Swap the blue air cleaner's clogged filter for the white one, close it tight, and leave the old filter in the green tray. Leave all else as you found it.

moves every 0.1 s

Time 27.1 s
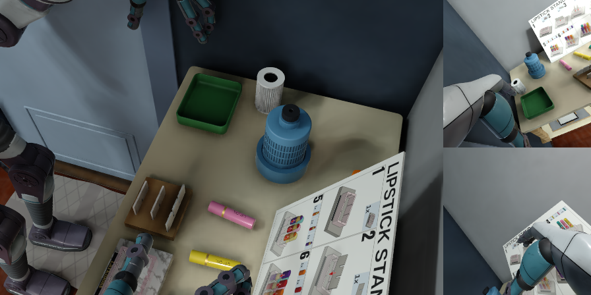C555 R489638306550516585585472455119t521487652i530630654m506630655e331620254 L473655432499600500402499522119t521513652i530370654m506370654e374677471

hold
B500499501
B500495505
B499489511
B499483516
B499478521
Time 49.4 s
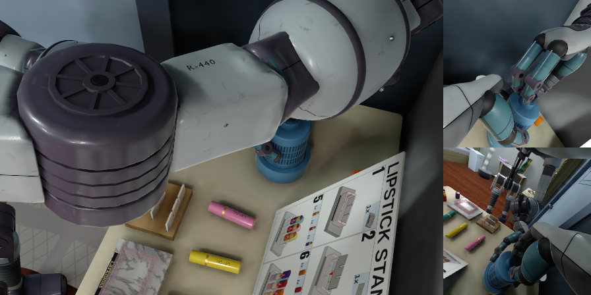C555 R530654381501600499406501534027t522533654i534581655m509581654e476577306 L527674381574553459451500413073t522488653i534395655m509395654e377670436

R501499497501554500500i499506499m500505500e496501429
R500499498502555500500t499498499i500503499
R500498498502553500500t499501500e490494432
R499498499502550500500i500499500
R499498499503545500500e490482453
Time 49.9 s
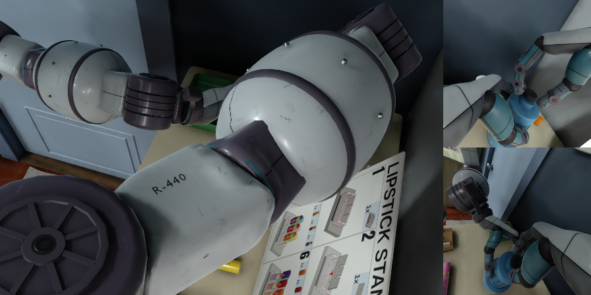C555 R530654380500600497470502596036t521530653i534586654m509586654e472574274 L527674381574553459451500413073t522488653i534395655m509395654e377670436

R499499500503539500500
R500499499502535499500
R499501500501531499500e497469485
R499499500501527499500e500460496
R500499500501524500500e502457504
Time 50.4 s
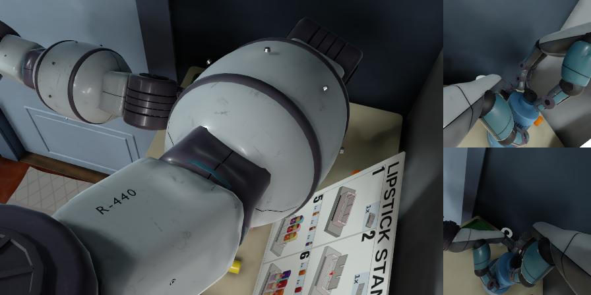C555 R529654380500600499530501595035t521530654i534586654m509586654e470560264 L527674381574553459452500413073t522488653i534395655m509395654e377670436

R500499499501522500500e501464506
R499501499500522500500e500481503
R499499500500523499500
R499500500500523500500
R500500501500523500500
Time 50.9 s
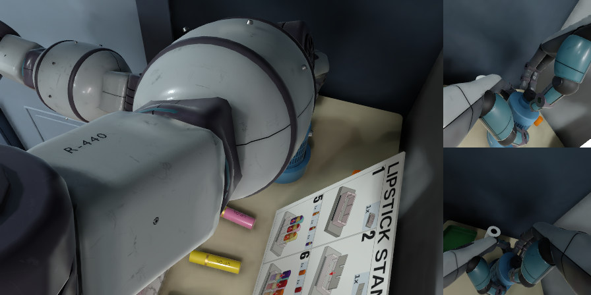C555 R529654380499600500565500576035t521530654i534586654m509586654e470549266 L527674381574553459452500413073t522488653i534395655m509395654e377670436

R501501500499524500500
R500501501499528499500
R500500501499536499500e504514510
R500500501499544499500
R501500501499549500500e510511533
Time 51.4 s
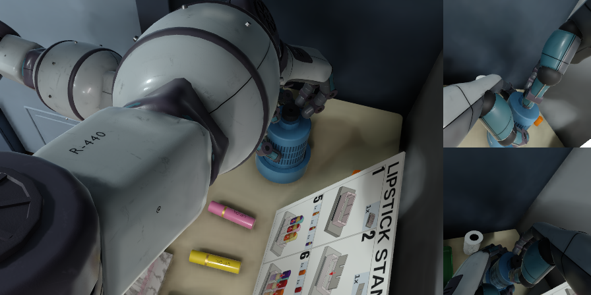C555 R529654380499600501596500529035t521530654i534586654m509586654e472556269 L527674381574553459452500413073t522488653i534395655m509395654e377670436

R500501501499553500500
R501500501498554500500e511511550
R500501501498554500500
R500500501497555500500e507515555
R499501501497553501500
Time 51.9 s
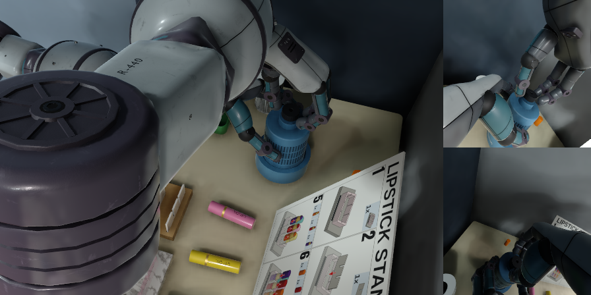C555 R529654380500600502579501439035t521530654i534586654m509586654e476563291 L527674381574553459452500413073t522488653i534395655m509395654e377670436

R499500501497545501500e502516544
R499501500498534501500
R499501500498519501500
hold
R500501500499501500500
